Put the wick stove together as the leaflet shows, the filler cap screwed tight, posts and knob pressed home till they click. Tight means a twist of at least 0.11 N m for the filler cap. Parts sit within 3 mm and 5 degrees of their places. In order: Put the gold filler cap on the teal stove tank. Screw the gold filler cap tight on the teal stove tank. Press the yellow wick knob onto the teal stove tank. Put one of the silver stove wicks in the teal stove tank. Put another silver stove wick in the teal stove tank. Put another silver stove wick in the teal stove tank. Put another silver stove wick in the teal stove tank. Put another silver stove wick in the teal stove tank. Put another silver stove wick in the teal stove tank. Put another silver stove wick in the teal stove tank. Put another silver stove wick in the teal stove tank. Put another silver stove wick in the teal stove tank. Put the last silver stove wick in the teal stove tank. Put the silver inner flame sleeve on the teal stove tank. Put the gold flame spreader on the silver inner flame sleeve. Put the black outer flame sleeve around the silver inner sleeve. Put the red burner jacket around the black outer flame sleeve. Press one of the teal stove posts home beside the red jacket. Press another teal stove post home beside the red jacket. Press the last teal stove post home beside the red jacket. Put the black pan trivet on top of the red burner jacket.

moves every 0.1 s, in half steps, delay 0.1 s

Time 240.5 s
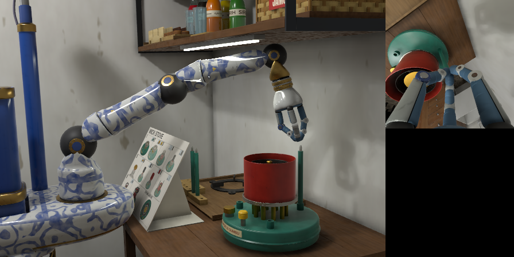C509 R578565581526596490576474440011t500486646i511506646m489507645e483522599

R484546603498480496500i507505501m493504501
R474546600498478498500t500499501
R464548595498476500500i501500500
R452544592498474504500
R439540587496474506500t500501500i500499500m500499500
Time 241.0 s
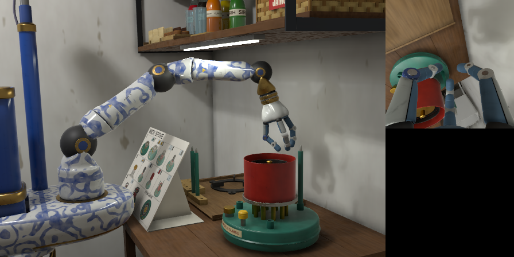C509 R571577607530595495585471457033t500475647i521513647m479513647e471514618

R427532578495474508500e444470548
R416524573497474510500
R408514565497474512500
R403506556497474514500
R400496548499474516500
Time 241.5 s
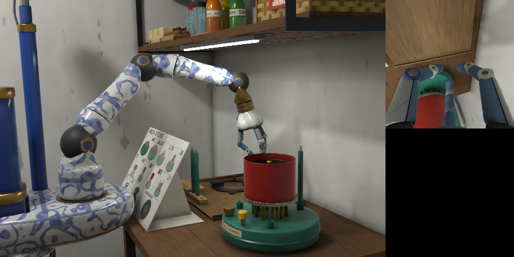C509 R550584626524597498595476480032t500476647i521512647m479512647e454504626

R396488542499476518500
R395480536499478518500
R395474532499478518500
R395470528498480520500e443466481
R396468524498484520500
